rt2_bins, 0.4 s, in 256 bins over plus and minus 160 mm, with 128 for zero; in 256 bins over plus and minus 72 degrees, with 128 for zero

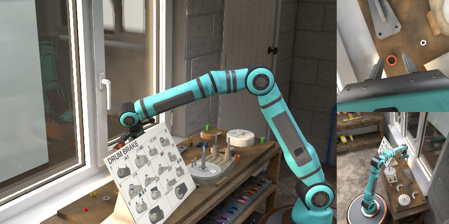R 703 401 801, -7 -42 -90, -99 16 0, 50. Base. Camera -383 1784 1564, 54 -78 -31, -82 -57 1

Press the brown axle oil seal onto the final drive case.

0 130 128 123 127 127 126 138 128 128 128
